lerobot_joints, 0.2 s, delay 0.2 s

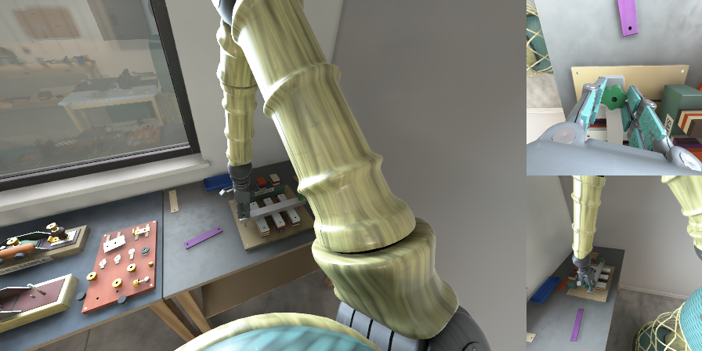R joints 136 2 -6 119 8 -17 106, 628 -283 113, 0 0 -100, 87 -50 0, 36. Torso joints 777. Base. Camera 122 -47 758, 65 -43 -63, -55 -83 0
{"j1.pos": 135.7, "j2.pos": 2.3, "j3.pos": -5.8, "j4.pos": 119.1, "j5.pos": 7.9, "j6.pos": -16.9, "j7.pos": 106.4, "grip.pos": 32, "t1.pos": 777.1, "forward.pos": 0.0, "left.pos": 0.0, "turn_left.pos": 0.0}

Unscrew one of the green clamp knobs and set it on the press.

{"j1.pos": 136.0, "j2.pos": 8.7, "j3.pos": -1.5, "j4.pos": 118.8, "j5.pos": -17.7, "j6.pos": -17.9, "j7.pos": 76.1, "grip.pos": 23, "t1.pos": 776.5, "forward.pos": 0.1, "left.pos": 0.0, "turn_left.pos": 0.0}
